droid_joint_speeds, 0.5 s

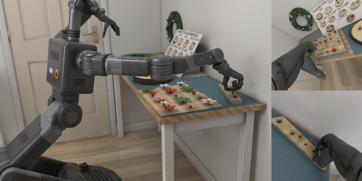R joints 100 58 -88 62 68 -55 32, 677 -517 34, 5 -2 -100, 93 -37 5, 3, tips 18 33 106, 18 59 108, 7 44 67, -9 40 59, -21 41 54. L joints 117 73 -62 102 85 -98 28, 477 394 264, 0 0 -100, -100 0 0, 96, tips 15 12 123, 21 -106 124, 4 -106 125, -13 -107 122, -28 -104 102. Torso joints 159. Base. Camera -425 -1444 501, 48 82 -30, 85 -52 -5

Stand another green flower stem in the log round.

[0.05, 0.00, 0.03, 0.00, 0.01, -0.08, -0.04, 1.00, 0.000, 0.000, 0.000, 0.000, 0.000, 0.000, 0.000, 0.002, -0.006, -0.002, 0.001, -0.001, -0.001, 0.002, -0.002, 0.00, 0.00, 0.00, 0.00, 0.00, 0.00, 0.00, 0.00, 0.000, 0.000, 0.000, 0.000, 0.000, 0.000, 0.000, 0.000, 0.000, 0.000, 0.000, 0.000, 0.000, 0.000, 0.000, 0.000, 0.000, 0.000, 0.000]
